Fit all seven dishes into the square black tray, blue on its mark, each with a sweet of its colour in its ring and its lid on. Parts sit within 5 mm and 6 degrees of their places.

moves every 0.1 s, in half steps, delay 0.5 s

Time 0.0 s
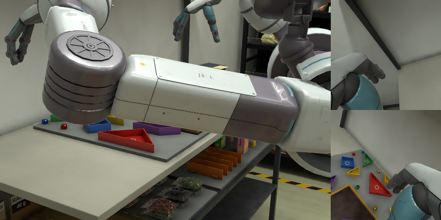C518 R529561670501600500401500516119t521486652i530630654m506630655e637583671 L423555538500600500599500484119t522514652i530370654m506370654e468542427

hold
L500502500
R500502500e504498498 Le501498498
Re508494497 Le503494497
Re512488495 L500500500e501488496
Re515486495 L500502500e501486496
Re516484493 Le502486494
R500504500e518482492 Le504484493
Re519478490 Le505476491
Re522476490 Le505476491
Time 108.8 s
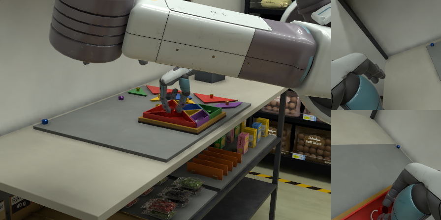C518 R509619641501600500400501501005t521540653i524577654m509555588e646581663 L468555543500600500599500484119t522514652i530370654m506370654e472518426

R503516500
R501524498
R500526500
R500526500
R500522500
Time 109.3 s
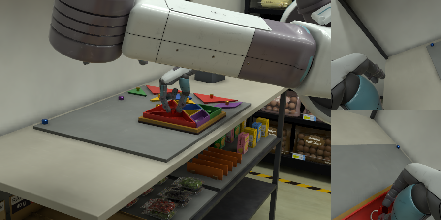C518 R509619641501600501400501501005t521540653i524577654m509555588e646582663 L468555543500600500599500484119t522514652i530370654m506370654e472518426

R500514500
hold
hold
hold
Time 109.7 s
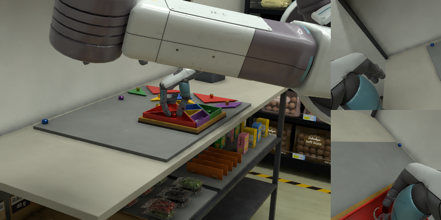C518 R510624641501600500400501501005t521540653i524577654m509555588e647583662 L468555543500600500599500484119t522514652i530370654m506370654e472518426

Rt500501500i500499500
Rt500498500i500501500m500500502
Rt500496500i499504500m500500503
Rt500495500i499504500m500500504
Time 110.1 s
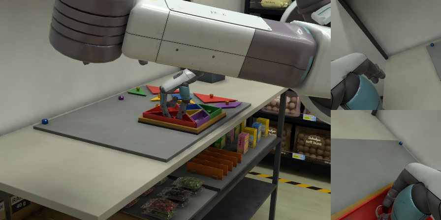C518 R510626641501600501400501501005t521540653i524577654m509555588e647583662 L468555543500600500599500484119t522514652i530370654m506370654e472518426

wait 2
R497488500
R494468500
R477450499502502501500
R452442498500506500500
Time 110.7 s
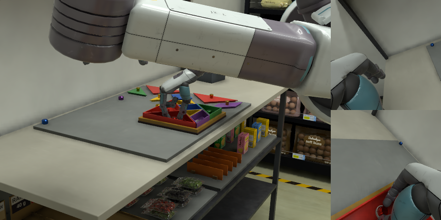C518 R510626641501600501400501501011t521536653i523580655m509555592e647583662 L468555543500600500599500484119t522514652i530370654m506370654e472518426

R429452497500508500500
R415472495500508500500e409392554
R412492496500508500500e406374549
R419498496499506502500e408368537
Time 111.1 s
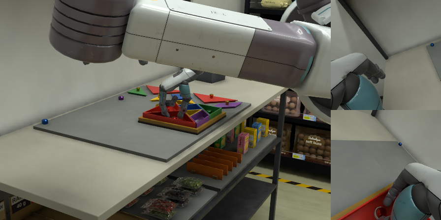C518 R509622641501600500400501501012t521535653i523581655m509555593e645581664 L468555543500600500599500484119t522514652i530370654m506370654e472518426

R430500498499506502500
R438500499500506503500
R433500498500506503500e402356501
R425502496500506500500e390372490
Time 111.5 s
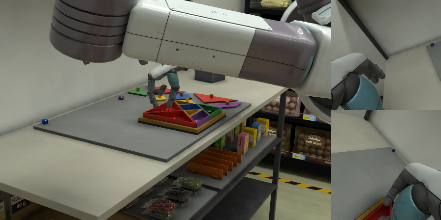C518 R494614640501600501400501506012t521535653i523581655m509555593e627561674 L468555543500600500599500484119t522514652i530370654m506370654e472518426

R417502495500508500500e387394482
R406502496499508502500e379414473
R395500497500508503500e378426467
R389500497502510501500e378450464
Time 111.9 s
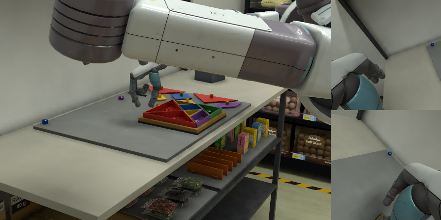C518 R482614640501600501401501510012t521535653i523581655m509555593e614539677 L468555543500600500599500484119t522514652i530370654m506370654e472518426

R388500496502510501500e382474462
R388502496500510500500
R386498498500510503500
R386498498500510503500
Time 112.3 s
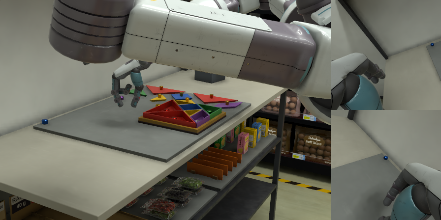C518 R463614639501600500401501516013t521535653i523581655m509555593e584512673 L468555543500600500599500484119t522514652i530370654m506370654e472518426

R388500499502510501500
R386502498502510501500
R388506499502510501500
R393516498500510503500
